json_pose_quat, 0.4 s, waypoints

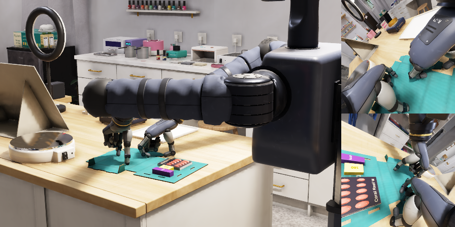R 551 -74 -3, 4 4 -100, 66 75 6, 26, tips 16 18 106, 17 75 107, 6 43 75, -10 40 66, -21 39 60. L 618 11 16, 1 -1 -100, -86 52 -1, 53, tips 14 1 124, 14 -91 126, 6 -44 72, -10 -40 63, -21 -39 57. Base. Camera -500 1237 538, 59 -78 -23, -80 -60 -2
{"right": {"position": [0.551, -0.074, -0.003], "rotation": [0.012, 0.353, 0.935, 0.028], "gripper": 0.026, "thumb": [0.016, 0.018, 0.106], "index": [0.017, 0.075, 0.107], "middle": [0.006, 0.043, 0.075], "ring": [-0.010, 0.040, 0.066], "little": [-0.021, 0.039, 0.060]}, "left": {"position": [0.618, 0.011, 0.016], "rotation": [0.002, -0.492, 0.871, -0.004], "gripper": 0.053, "thumb": [0.014, 0.001, 0.124], "index": [0.014, -0.091, 0.126], "middle": [0.006, -0.044, 0.072], "ring": [-0.010, -0.040, 0.063], "little": [-0.021, -0.039, 0.057]}, "base": [0.000, 0.000, 0.000]}

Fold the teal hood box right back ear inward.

{"right": {"position": [0.565, -0.075, -0.003], "rotation": [0.009, 0.353, 0.935, 0.026], "gripper": 0.027, "index": [0.016, 0.077, 0.108], "ring": [-0.010, 0.041, 0.066]}, "left": {"position": [0.617, 0.014, -0.007], "rotation": [-0.005, -0.491, 0.871, 0.008], "gripper": 0.039, "thumb": [0.016, -0.013, 0.125], "index": [0.015, -0.081, 0.127], "middle": [0.006, -0.044, 0.067], "ring": [-0.010, -0.040, 0.060], "little": [-0.021, -0.040, 0.054]}, "base": [0.000, 0.000, 0.001]}
